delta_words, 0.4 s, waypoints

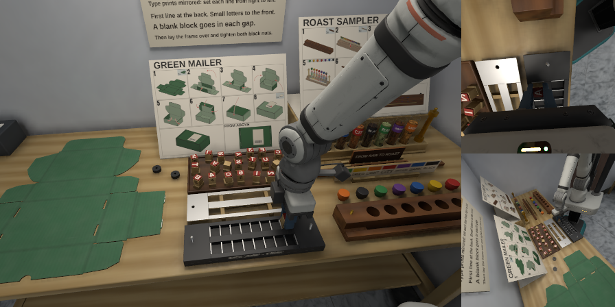R 124 481 348, 0 100 0, 11 0 -99, 18. Base. Camera 521, -1 63 77, 100 1 0

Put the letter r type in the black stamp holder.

R up 2 tipaway 0 open 15 B500500500
